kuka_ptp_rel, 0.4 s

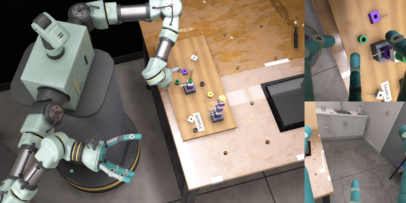R joints 32 95 18 141 -138 75 -31, 420 -372 563, 100 3 -7, 0 -94 -34, 142, tips 0 -82 147, 71 41 147, -71 41 147. L joints 92 24 -108 122 120 -126 8, 420 170 105, 18 43 -89, 68 60 43, 61, tips 0 62 147, 40 -23 147, -7 -4 147. Torso joints 430. Camera 583 -677 1749, -12 40 -91, 97 23 -2

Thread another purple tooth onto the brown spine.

R: PTP_REL {A1 0.03, A2 0.03, A3 0.02, A4 -0.15, A5 0.15, A6 -0.08, A7 -0.09}
L: PTP_REL {A1 1.14, A2 9.52, A3 -4.46, A4 -5.40, A5 8.52, A6 4.31, A7 10.20}
L: GRIP(60.5)
